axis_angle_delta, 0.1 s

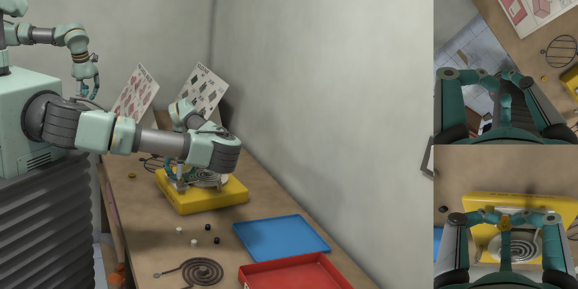R 441 -266 79, 0 0 -100, 86 51 0, 20, tips 0 -20 132, 14 8 131, -15 9 132. L 536 216 239, 26 0 -97, 68 -71 18, 10, tips 0 -1 147, 16 -9 108, -17 -9 108. Base. Camera -585 -945 756, 81 44 -40, 50 -86 8

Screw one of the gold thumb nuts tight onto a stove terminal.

right position: -0.1 -0.1 0.2; rotation: 0.10 -0.03 1.00 2.8; gripper: 0.6; thumb: 0.0 0.0 0.0; index: 0.0 0.0 0.0; middle: 0.1 -0.1 0.0
left position: 0.0 0.0 0.0; thumb: 0.0 0.0 0.0; index: 0.0 0.0 0.0; middle: 0.0 0.0 0.0
base: 0.0 0.0 0.0
